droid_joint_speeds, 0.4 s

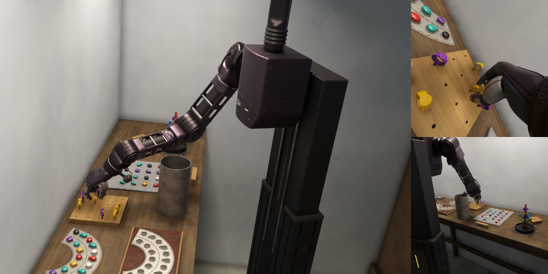R joints 23 16 -33 77 -4 -61 30, 544 -152 895, 0 -21 -98, 100 0 0, 12, tips 12 22 105, 13 56 105, 5 37 62, -8 34 56, -17 33 50. Torso joints 861. Base. Camera 683 1199 1740, -32 -86 -41, -95 31 10

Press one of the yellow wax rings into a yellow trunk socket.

[0.00, 0.00, 0.00, 0.00, 0.00, 0.00, 0.00, 0.95, -0.001, 0.013, 0.002, 0.001, -0.013, 0.000, 0.000, 0.000, 0.000, 0.000, 0.000, 0.000, 0.000, 0.000, 0.000, 0.000, 0.000, 0.000, 0.000]
